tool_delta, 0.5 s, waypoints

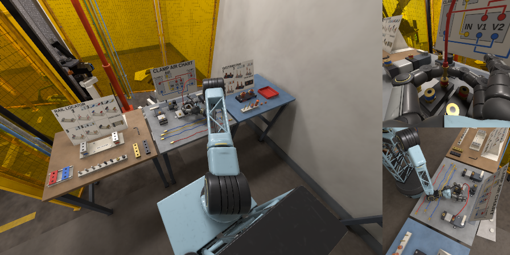R -71 833 969, -88 -1 48, 48 0 88, 6, tips 0 -18 158, 30 94 176, 0 12 161, -30 94 176. Camera 930, 0 77 64, 100 0 0

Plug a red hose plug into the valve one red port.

R485500500500501501494t500515492i500499501m500475482r500500500
